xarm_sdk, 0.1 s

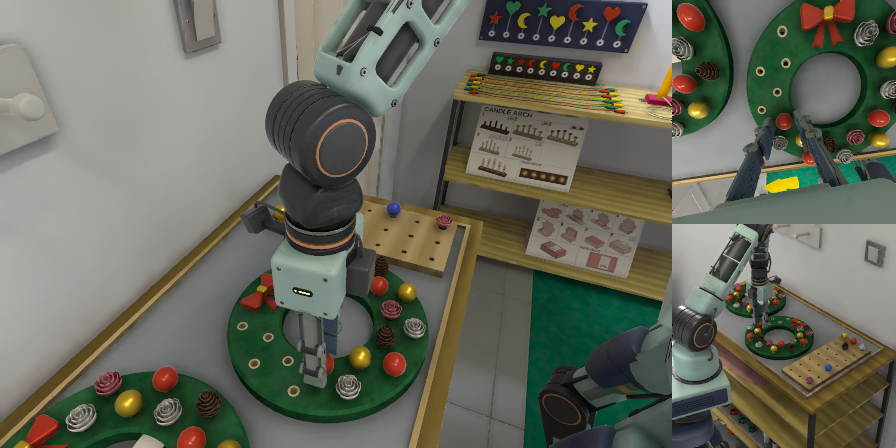R 373 383 66, 0 0 -100, 40 -92 0, 35. Base. Camera 173 592 471, 53 -61 -59, -75 -66 1
arm.set_servo_cartesian([373.4, 383.0, 65.7, -179.8, -0.2, 23.3])
arm.set_gripper_position(218)
base.move(0.0, 0.0, 0.0)

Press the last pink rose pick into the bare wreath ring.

arm.set_servo_cartesian([373.4, 383.0, 80.7, -179.9, -0.1, 23.3])
base.move(0.1, 0.1, 0.0)
